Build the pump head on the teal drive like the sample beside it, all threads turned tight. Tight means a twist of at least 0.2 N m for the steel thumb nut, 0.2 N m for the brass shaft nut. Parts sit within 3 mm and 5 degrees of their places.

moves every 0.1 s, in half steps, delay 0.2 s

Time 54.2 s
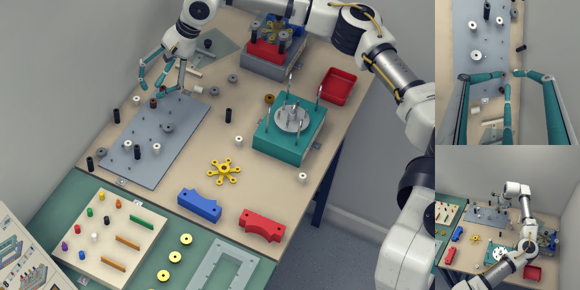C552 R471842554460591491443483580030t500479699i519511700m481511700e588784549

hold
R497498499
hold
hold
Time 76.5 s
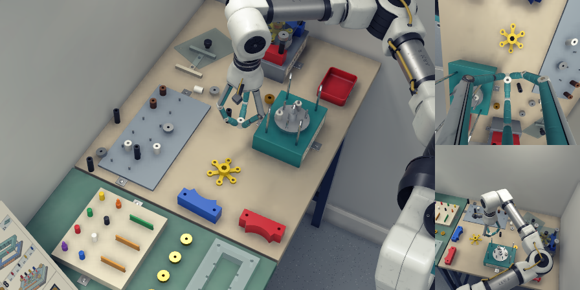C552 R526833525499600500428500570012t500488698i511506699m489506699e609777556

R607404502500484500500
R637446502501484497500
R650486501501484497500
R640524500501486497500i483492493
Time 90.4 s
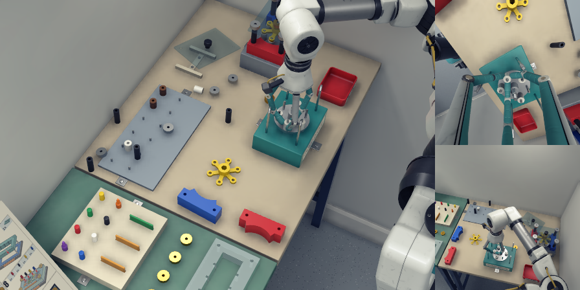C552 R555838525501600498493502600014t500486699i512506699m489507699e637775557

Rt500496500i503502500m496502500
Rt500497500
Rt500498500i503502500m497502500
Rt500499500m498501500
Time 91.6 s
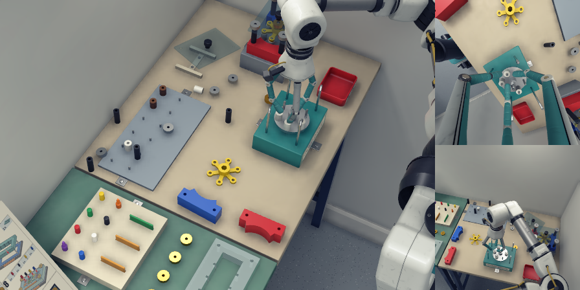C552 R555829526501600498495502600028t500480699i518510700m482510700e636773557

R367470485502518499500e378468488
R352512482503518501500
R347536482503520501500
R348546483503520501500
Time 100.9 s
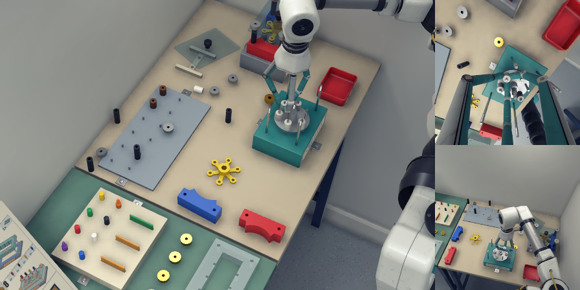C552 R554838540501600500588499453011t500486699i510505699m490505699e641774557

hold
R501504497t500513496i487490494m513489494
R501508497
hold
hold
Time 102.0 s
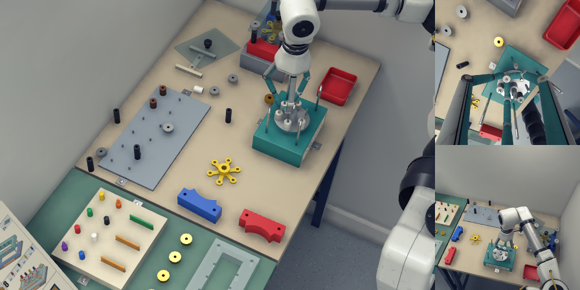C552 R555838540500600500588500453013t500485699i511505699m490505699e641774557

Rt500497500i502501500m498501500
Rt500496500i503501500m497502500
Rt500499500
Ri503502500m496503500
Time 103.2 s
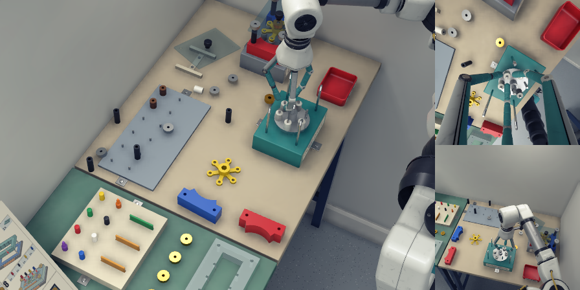C552 R554832540498600501589502454026t500481699i517509699m483509699e642773556

R402492550521492548500e523506497
R393540555522492550500
R392568557523492551500
R391582558524492553500
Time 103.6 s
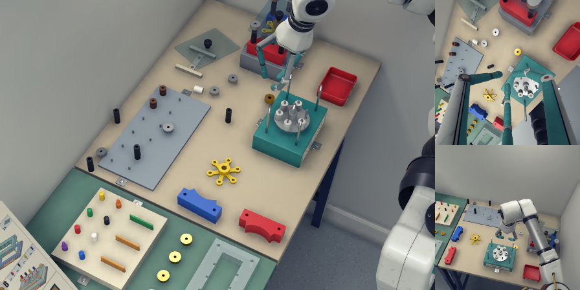C552 R545820544481598507588521457027t500480699i518510699m483510699e644770556

R389590559524492553500
R391590556522492550500
R398584552520492542500
R413572542515494533500
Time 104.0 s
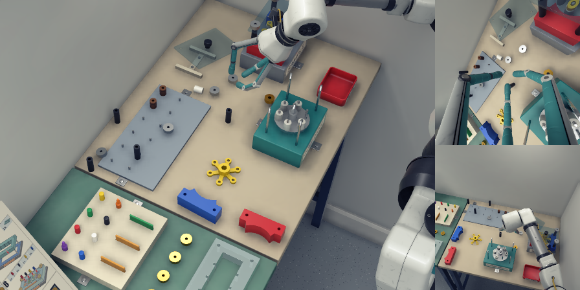C552 R523832556451585519578553466027t500480699i518510700m483510699e646776556

R433556531511496521500e473518505
R457536521508498514500
R476518510
hold
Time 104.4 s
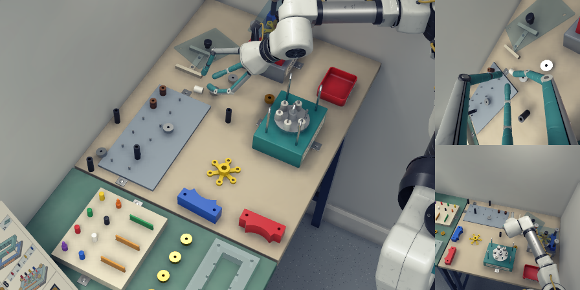C552 R507843565435572524567569475027t500480699i518510700m483510699e642781557

hold
hold
hold
R496504497
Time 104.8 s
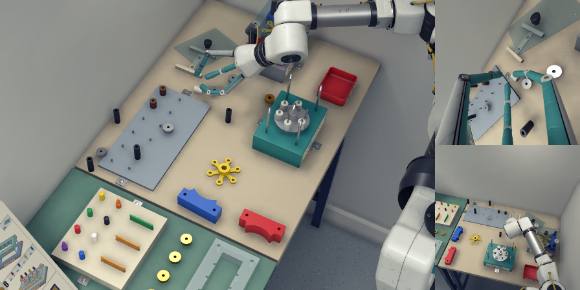C552 R504846567432569525565572476027t500480699i518510700m483510699e641782557

R490510498500502500500
R487514500
R485514501
R491512500
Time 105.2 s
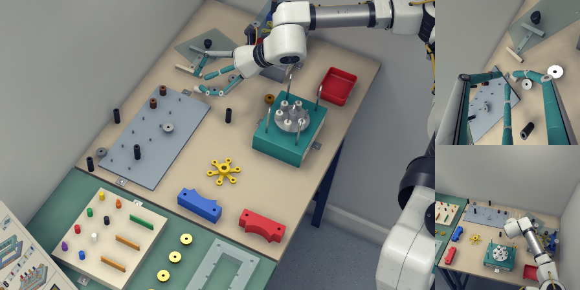C552 R503846567433569525565572476027t500480699i518510700m483510699e640782557

R495510498
R499512498
R501518497
R501522497
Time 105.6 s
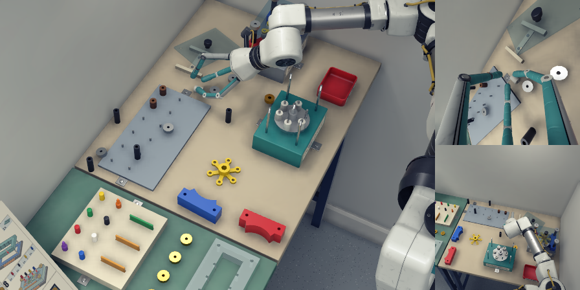C552 R501849567433569525565572476027t500480699i518510700m483510699e638783557

R501522497
R501520497
R500518496
R500512496
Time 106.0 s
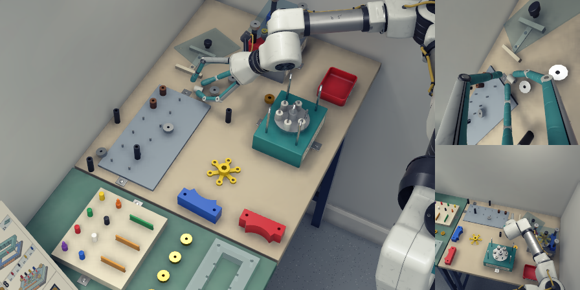C552 R501853568433569525565572475027t500480699i518510700m483510699e637784557

hold
hold
hold
Rt500501501i497499500m501499501
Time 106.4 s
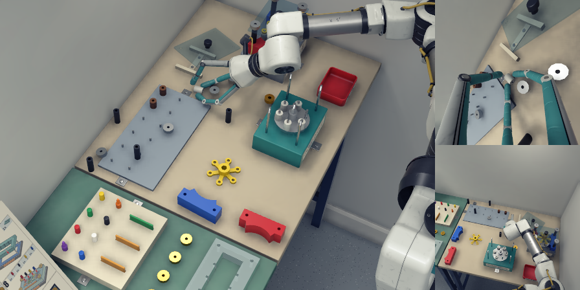C552 R501855568433569525565572476027t500480699i518510700m483510699e637785557

Rt500507501i495498500m506496501
Rt500504500i495497500m504498500
Rt500506500i495497500m505497500
Rt500502499i498499499m503499499
Rt500506498i493497497m508496497
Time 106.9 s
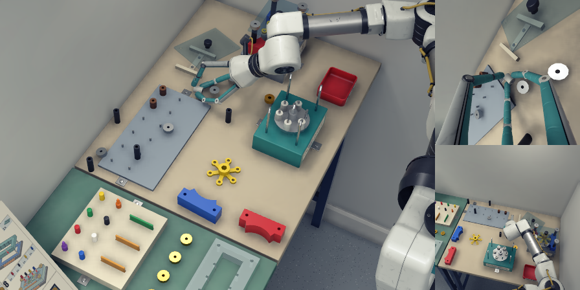C552 R501855568433569525565572476018t500485700i514508700m486508700e637785557

Rt500508497i488494495m513493495
Rt500509497i486493494m515492494
Ri486493495m515494495
R501492497i486494495
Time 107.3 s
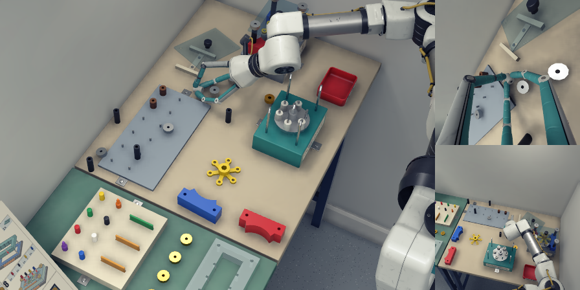C552 R501855568433569525565572476012t500490698i513506699m488505699e637785557

R501488497
R501480497i486495495
R501474497
R501472497m515495495
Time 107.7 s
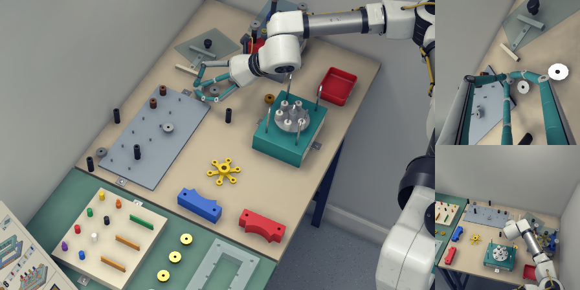C552 R501855568433569525565572475011t500491698i513505699m488504699e637785557

R501472497i485495495
Rm515496495
hold
R501494497
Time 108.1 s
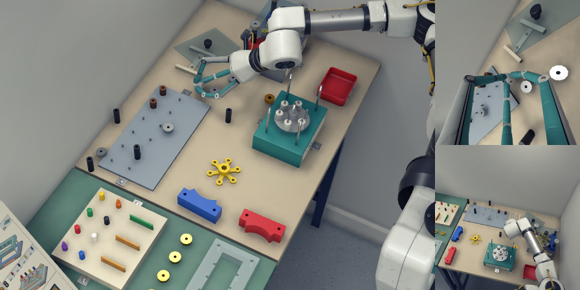C552 R501851568433569525565572476010t500491698i513505699m488505699e637784557

Rt500505498i485496495
hold
R500496496
R505494493498500492500
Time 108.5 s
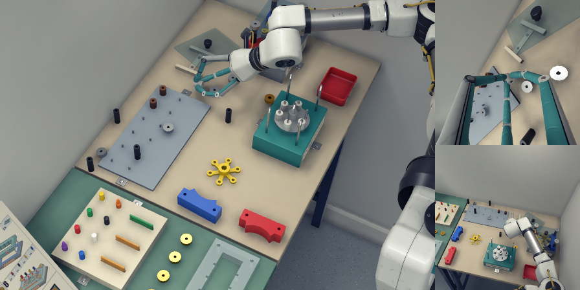C552 R501850568433569525565572476010t500492697i513506699m488505699e637783557

R514488488493500479500m516495494
R522482482487500464500
R524480478483500455500m516496494e449472502
R523480479482500449500
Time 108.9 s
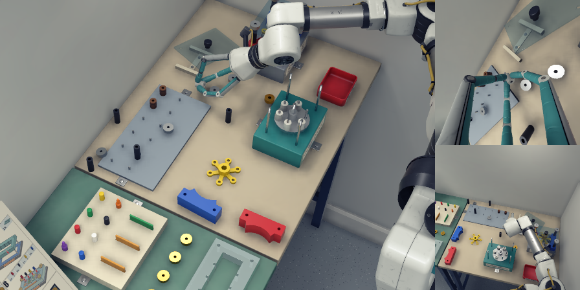C552 R502850567436572525568569475010t500492697i513506699m488505699e637783557

R521482480481500447500i485496495
R519484481480498445500t500504499
R517484482480498445500
R516486483480498445500
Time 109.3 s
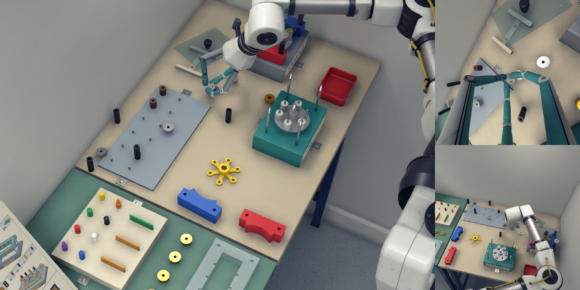C552 R508848564460591515585542468010t500492697i513506699m488505699e627778558

R516488483480500445500
R516494483480500445500
R516498483480500445500
R514508484482498444500m516496494
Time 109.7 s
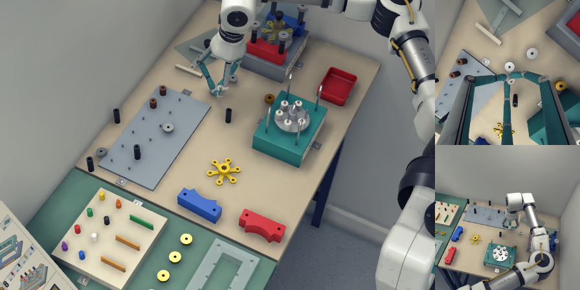C552 R513847561490599504593511466010t500492698i513506699m488505699e611775556

R512516484482498446500
R510526488482500449500i485497495
R505534493484500452500
R502532495486500462500
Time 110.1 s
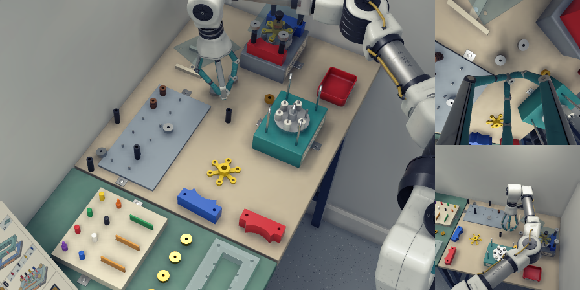C552 R517849558521598492592478467010t500492698i513506699m488505699e593775551

Rt500503499
R502506495m516497494
hold
hold
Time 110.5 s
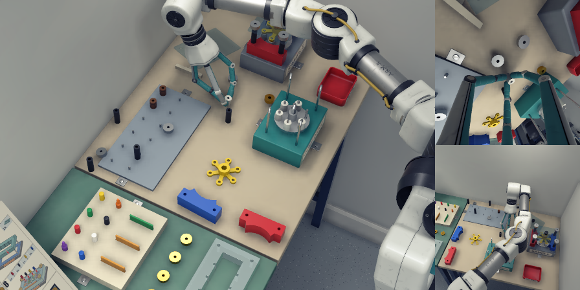C552 R518854557539591485585458469010t500492698i513506699m488505699e576779542

hold
R501502497
R501506497
R501508497500502500500i484497495
R501510497
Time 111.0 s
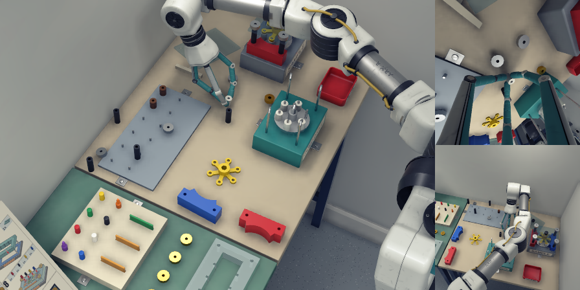C552 R518854557540591485585457469011t500492697i513506699m488506699e575779542

Rm517497494
hold
hold
R503496496t500502500i488497497m513497496
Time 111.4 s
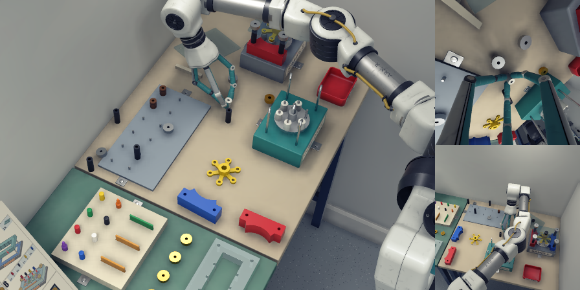C552 R518856557540590485585457469011t500492697i513507699m488506699e575781542

Rt500501500i496499499m504499499
R503494496t500499500i501500500m499500500
R501492497t500499500i501501500m499501500
R501490497t500498500i501501500m499501500
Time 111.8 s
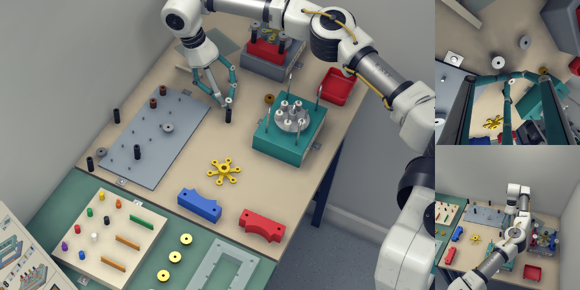C552 R518856557540590485585457469011t500492698i513507699m488506699e575780542

R499490498t500497500i501501500m498501500
R499486498t500492500i504503499m496503499
R495482498t500490501i505503500m495504500
R493476499t500492501i503502500
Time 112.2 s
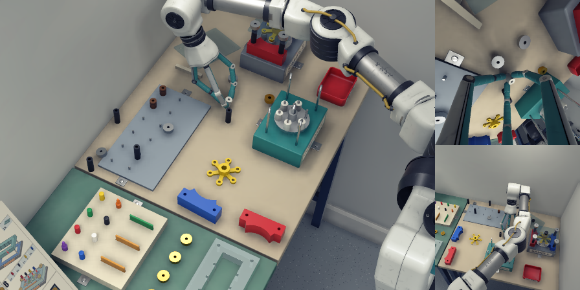C552 R518855557540590485585457469017t500488698i515508700m485507699e575780542

R491470500501498502500
R496468500502490512500t500498500
R503466496502478526500
R511468494503470535500t500499500
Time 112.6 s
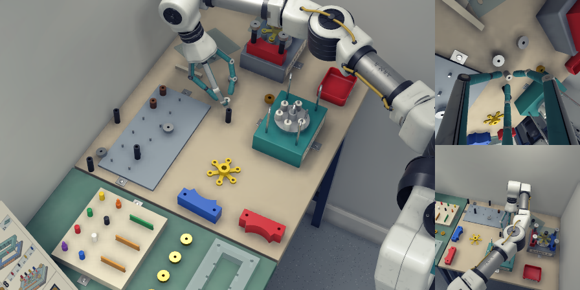C552 R517852557540591485585457469030t500479699i519511699m481511699e574779541

R516472492503466539500t500499501
R518476491504464541500e610478548
R521480489506464540500e611484543
R523480488507464539500e608494537
